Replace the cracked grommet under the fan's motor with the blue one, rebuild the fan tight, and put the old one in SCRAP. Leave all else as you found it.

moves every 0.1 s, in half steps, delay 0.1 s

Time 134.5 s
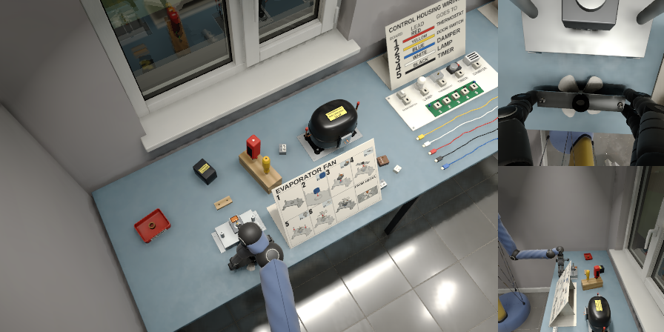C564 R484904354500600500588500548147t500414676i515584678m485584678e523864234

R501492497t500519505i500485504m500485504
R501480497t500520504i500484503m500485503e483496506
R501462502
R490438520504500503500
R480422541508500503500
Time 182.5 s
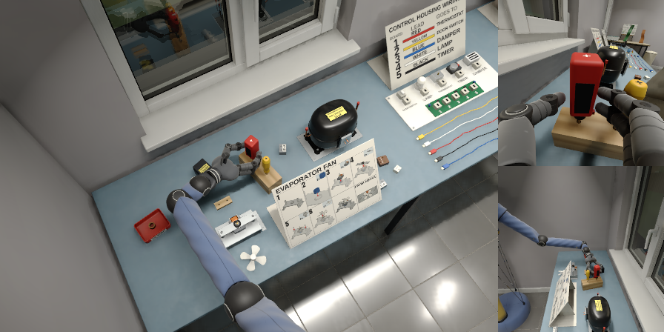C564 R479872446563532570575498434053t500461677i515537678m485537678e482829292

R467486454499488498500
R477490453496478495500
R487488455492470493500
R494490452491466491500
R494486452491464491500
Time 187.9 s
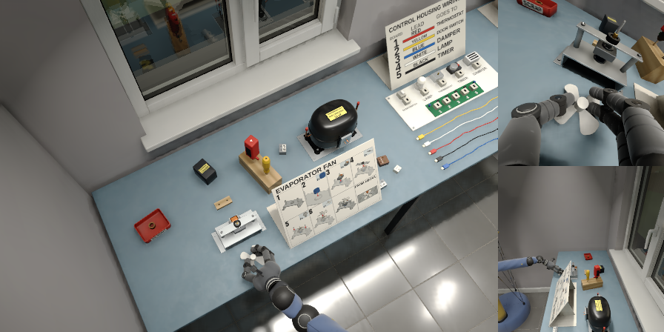C564 R483904351458562566567472569024t500477676i515524678m485523678e614851229

hold
hold
hold
Rt500505500i500494500m500495500
hold
Rt500505500i500494500
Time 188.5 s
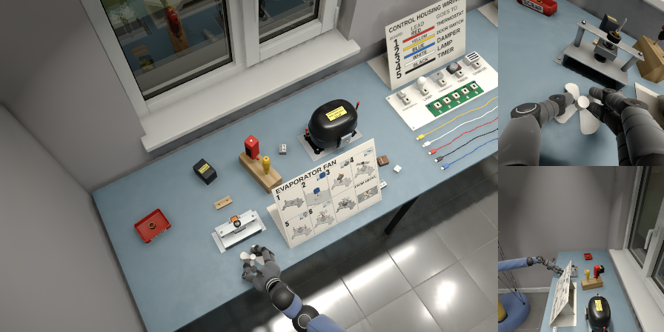C564 R483905351458562566567472569023t500476677i515522678m485523678e613851229

Rt500501500i500499500m500498500
Rt500506497i500496498m500495498
Rt500512495i500492496m500490496
Rt500516493i500489495m500487495
Ri500491496m500487495
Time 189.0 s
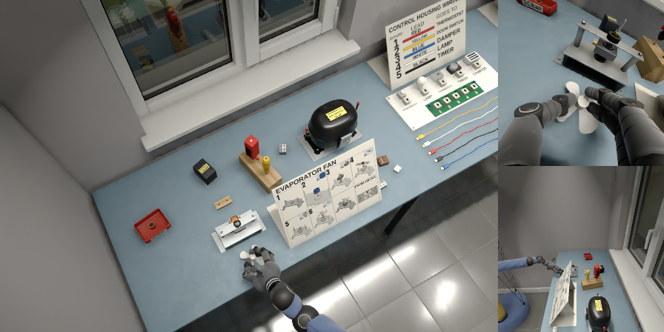C564 R483904351458562566566471569011t500483675i515512675m485521678e613851229

R500492500t500513495i500494498m500485495
R500478500m500484495
R500466500i500498500
R499460498t500506498i500502502m500487496
R499468498t500505498i500503502m500489496
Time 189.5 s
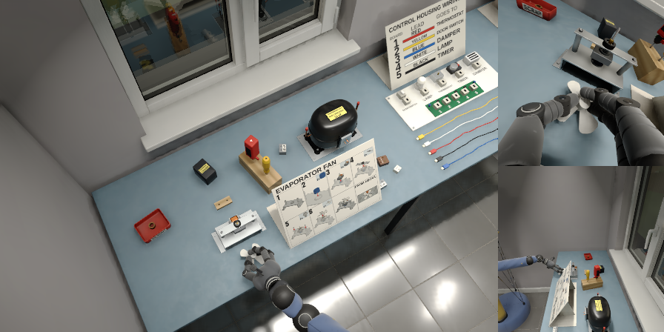C564 R483899352458562566567472569006t500485675i515507674m485521678e614851229

Rt500504499i500504502m500490497
Rt500503499m500492498
R499498498t500502499
Rt500501500i500503501m500495498
R493478503t500499500i500504501
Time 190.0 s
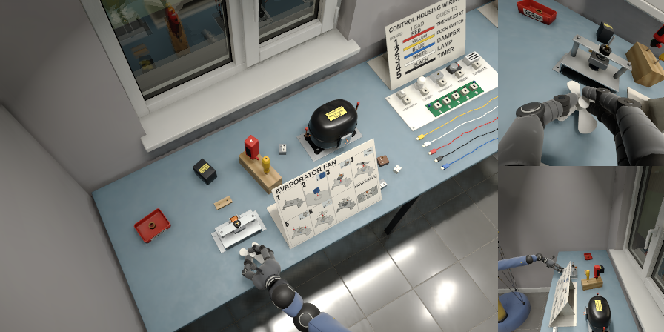C564 R483897352458562566567472569010t500483676i515511676m485520678e614851229

R480444519501504497500m500496499e483506533
R470416530500506496500t500501500e468512549
R466408532500506496500t500504499i500500501m500496499e460514555
R466410534500506496500t500506498i500498500m500495498e455514559
R464414540501504493500t500507498i500497499m500494498e450512571
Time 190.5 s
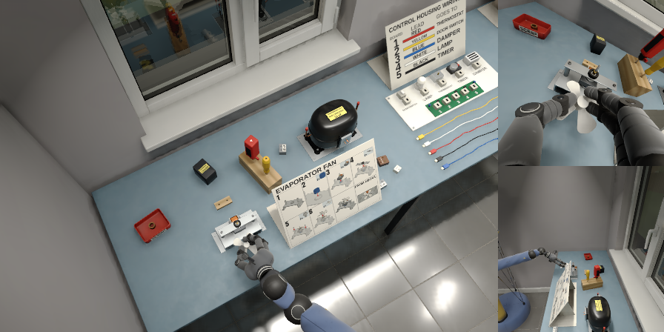C564 R476879359462563568568470566012t500482676i515514677m485519678e607853240

R460430550502504490500i500497499m500493498
R456456566501504488500t500504499i500499500m500494498
R453478578497504490500t500501500i500501501m500495499e424508586
R451492583496504491500i500503501m500496499e416508578
R462496565497504493500t500501500e429506556
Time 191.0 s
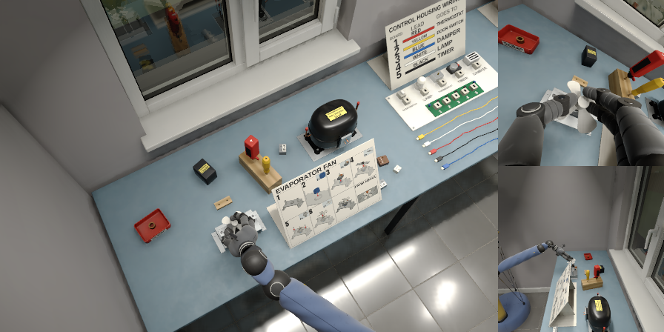C564 R465869377470567568568464565011t500482676i515513677m485520678e590855262

R482496531e459504526
R499496503499500498500
Rt500501499m500497499
Ri500501500
hold
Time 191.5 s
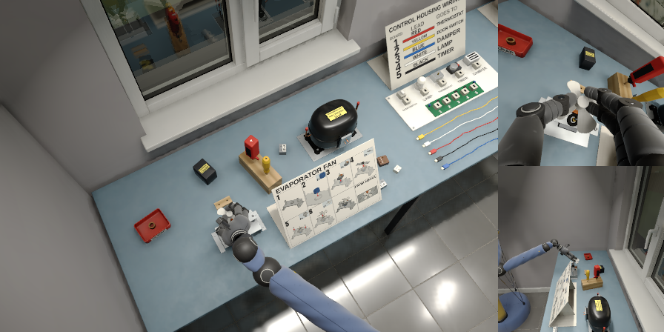C564 R463869381472568568567464564013t500482677i515514677m485520678e586855265

Rt500502499
hold
Ri500499500
Rm500496499
Rt500503499
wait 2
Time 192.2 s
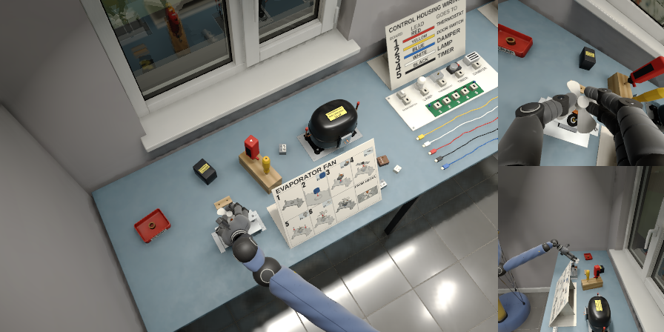C564 R463869381472568568567464564012t500482676i515514677m485520678e585855265

Rt500502500
hold
R503496496m500497499
Rt500502499
hold
R502496499
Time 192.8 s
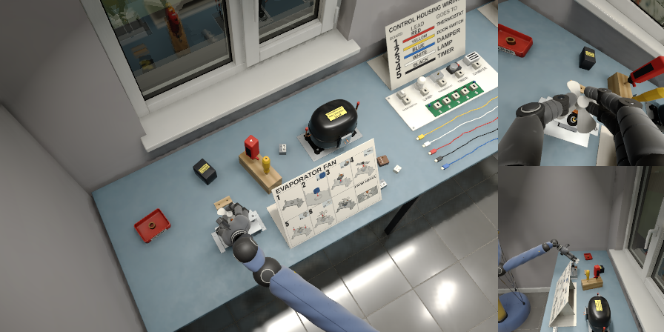C564 R463869381472568568567464564013t500481677i515514677m485520678e586855265

hold
R503496496
R514500491499500503500
R523502489496500506500
R531504485495500507500
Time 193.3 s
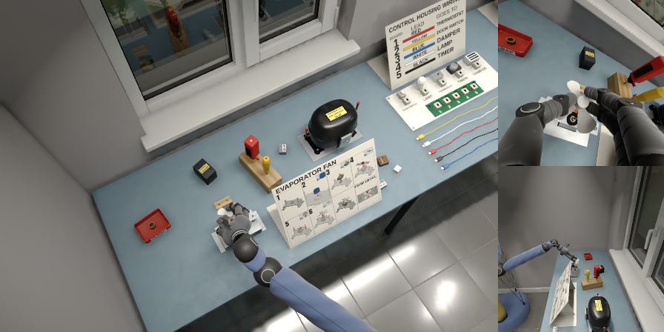C564 R465870381471568567568465565013t500481676i515514677m485520678e584858259

R529504486496500506500
R518504491
hold
R502498499
hold
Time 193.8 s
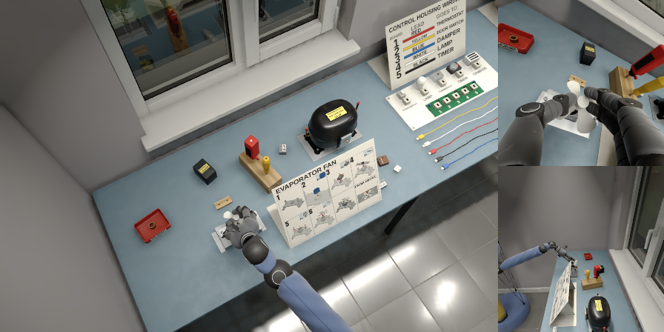C564 R469871379469569566569469566013t500481676i515514677m485520678e581861249

hold
hold
hold
hold
R501500497499500498500
R499506498
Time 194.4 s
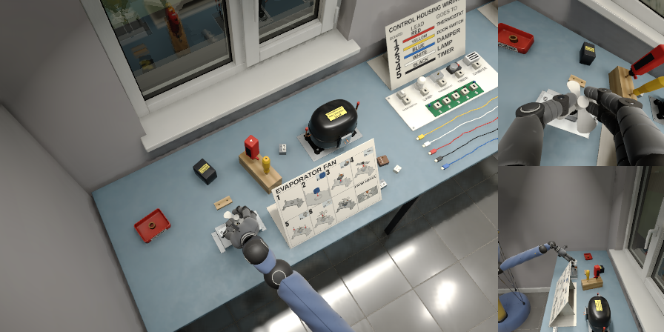C564 R469871379469569566569469565013t500481676i515514677m485520678e581860250

R499510498e501498506
R501514497e502498504
R504514498
R503514496
R501508497
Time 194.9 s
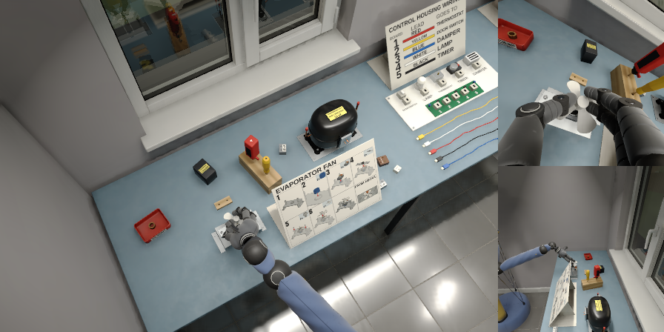C564 R469875379469569565569468566013t500481676i515514677m485520678e583860250

hold
hold
hold
R501506497
R501514497
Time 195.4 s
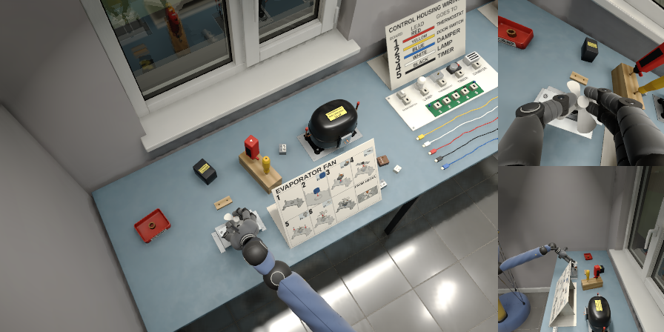C564 R469876379469569565569468566013t500481676i515514677m485520678e583860250

R503520496
R503520496
R503524496e501500502
R502530499t500502500m500495499
R503528501t500503499i500498499m500493498
